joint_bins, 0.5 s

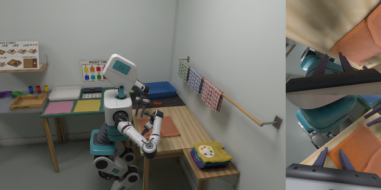R joints 74 64 -62 134 -61 88 120, 243 -144 48, -30 40 -87, 75 66 5, 47. L joints 98 62 -88 135 123 -76 119, 239 122 48, -29 -40 -87, 75 -66 5, 47. Torso joints 185. Base. Camera -34 -1416 1024, 18 88 -44, 98 -18 2

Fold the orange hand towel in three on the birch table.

124 131 127 137 125 122 131 94 125 131 127 137 124 133 131 93 128 128 128 128
